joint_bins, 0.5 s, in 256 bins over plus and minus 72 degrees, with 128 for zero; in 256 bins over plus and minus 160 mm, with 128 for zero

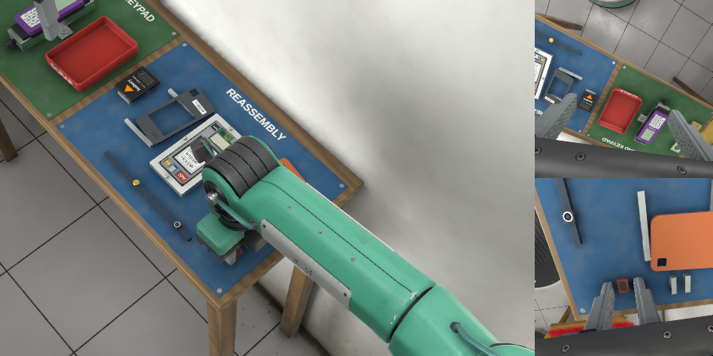R joints 86 49 -99 121 -99 81 -1, 475 -195 14, 0 0 -100, 96 -28 0, 24. L joints 105 43 -89 109 104 -97 67, 532 175 232, 0 0 -100, 0 100 0, 110. Torso joints 553. Camera 122 -379 919, 46 19 -87, 48 -87 6

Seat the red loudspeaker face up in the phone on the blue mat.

128 128 128 128 128 128 128 20 128 128 128 128 128 128 128 255 128
